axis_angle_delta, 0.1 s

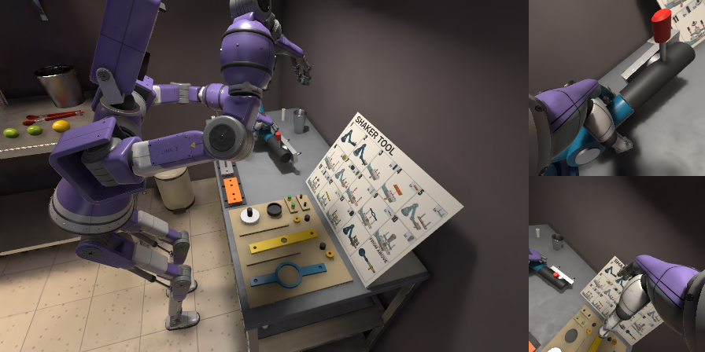R 541 -93 503, 0 0 -100, 97 26 0, 96, tips 15 -12 123, 21 106 124, 4 106 125, -13 107 122. L 582 276 92, 1 0 -100, -100 6 -1, 76, tips 15 -2 124, 24 -95 125, 6 -92 125, -10 -40 66. Base. Camera 303 -792 796, 19 73 -65, 97 -25 -1

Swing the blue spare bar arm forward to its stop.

right position: -0.1 0.0 0.1; rotation: -0.46 -0.88 -0.12 0.1; ring: 0.0 0.0 0.0
left position: -3.1 -0.1 0.0; rotation: 0.02 0.08 -1.00 6.0; gripper: 5.9; thumb: 0.0 0.0 0.0; index: -0.1 1.4 0.1; middle: 0.0 0.6 0.0; ring: 0.0 0.0 0.0
base: 0.0 0.0 0.0
